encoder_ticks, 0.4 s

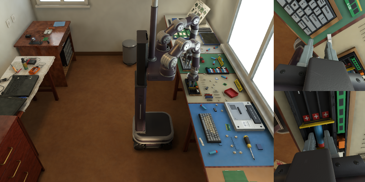R joints -37 51 47 69 1 12 -54, 354 34 26, 0 0 -100, 100 1 0, 24. L joints 20 53 12 116 -6 -2 29, 353 297 96, 0 -1 -100, 69 -73 0, 31. Torso joints 800. Base. Camera -215 -1641 1435, 1 75 -66, 100 -2 0
1626,2626,2587,2839,2058,2188,1433,24,2279,2656,2186,3372,1985,2028,2375,31,800,0,0,2048

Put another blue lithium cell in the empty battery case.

1627,2558,2579,2879,2073,2222,1435,31,2304,2694,2134,3320,2072,2094,2263,31,800,0,0,2048
